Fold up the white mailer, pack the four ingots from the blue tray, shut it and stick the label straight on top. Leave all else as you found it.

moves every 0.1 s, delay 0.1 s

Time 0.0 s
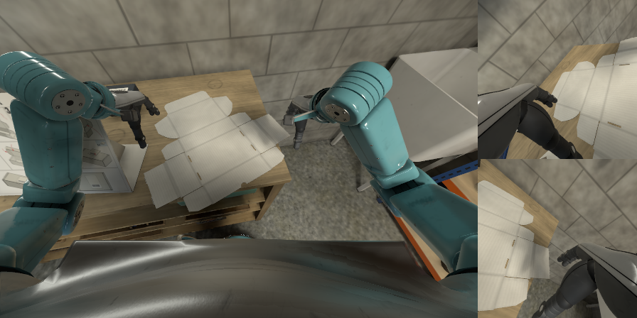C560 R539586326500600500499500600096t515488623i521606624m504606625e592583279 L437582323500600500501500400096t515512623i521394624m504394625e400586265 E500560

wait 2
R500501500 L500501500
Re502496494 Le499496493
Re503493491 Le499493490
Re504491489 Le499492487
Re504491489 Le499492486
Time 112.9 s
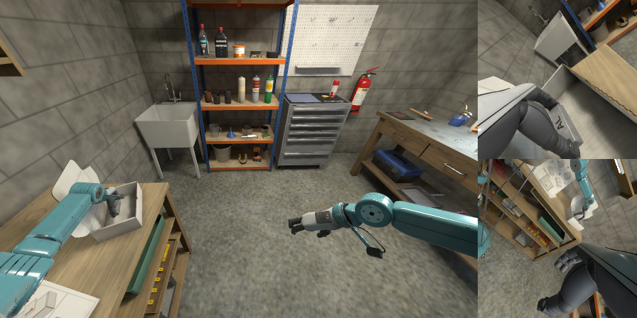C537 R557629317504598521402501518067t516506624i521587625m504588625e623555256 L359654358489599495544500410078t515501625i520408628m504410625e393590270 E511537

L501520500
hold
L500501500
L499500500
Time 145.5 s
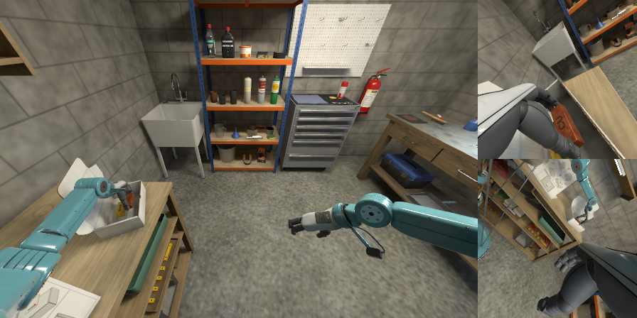C537 R557629317504598521402501518067t516506624i521587625m504588625e623555256 L371651365505600502540499408076t515502626i522411626m504411625e395590273 E511537

L500517500
L500506500
hold
hold
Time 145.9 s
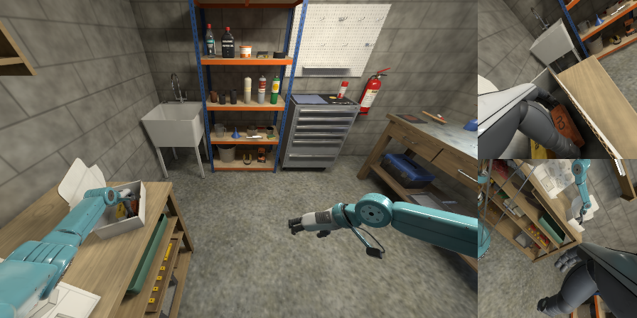C537 R557629317504598521402501518067t516506624i521587625m504588625e623555256 L371661365505600502540500408076t515502626i522411626m504411625e399591276 E511537

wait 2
L499498499
hold
L499498500
hold
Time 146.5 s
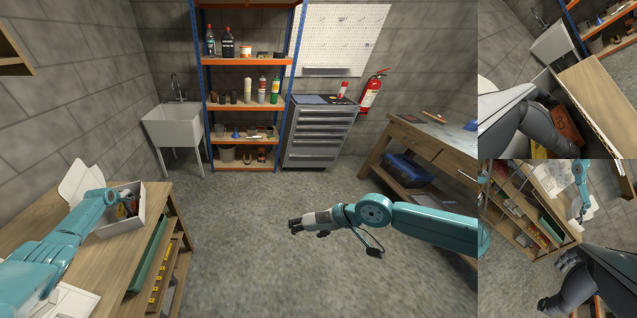C537 R557629317504598521402500518067t516506624i521587625m504588625e623555256 L371661365505600502540500409076t515502626i522411626m504411625e399591276 E511537

L500498500
hold
L500500500t500487502i499509500m500505500
L500500500t500499500i500500501m500501500
L500501500t500501500i500499500m500499500
Lt500501500i500498500m500498500
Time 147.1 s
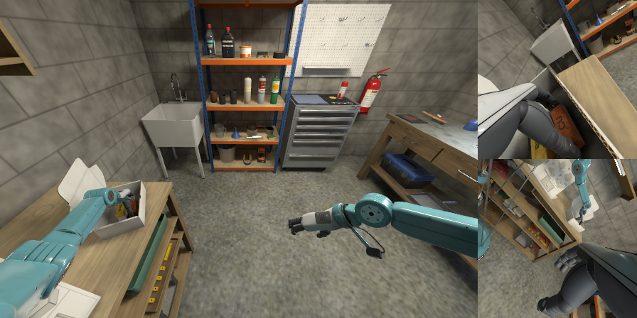C537 R557629317504598521402500518067t516506624i521587625m504588625e623555256 L371661365505600502540500409078t515504625i521411626m504410626e399591277 E512537

L500498499t500501500i500498500m500497500
L501493499t500501500i500497500m500497500
L500480500t500504499i500488499m500488500
L500463500t500505499i500487499m500486500
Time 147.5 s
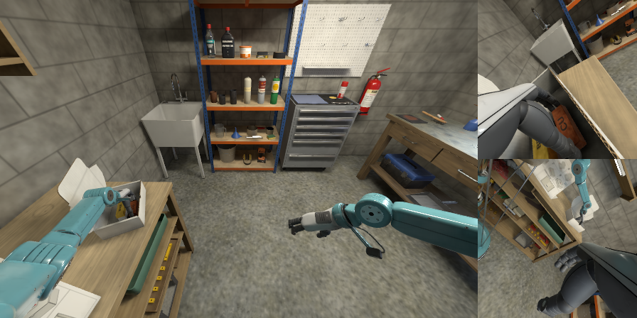C537 R557629317504598521402500518067t516506624i521587625m504588625e623555256 L371660365505600502540500409083t515506625i522408626m504407626e399591276 E511537

L500452500500500500500t500505498i500490498
L501448500502500501500
L501447500504500502500t500502499
L502447500506500503500
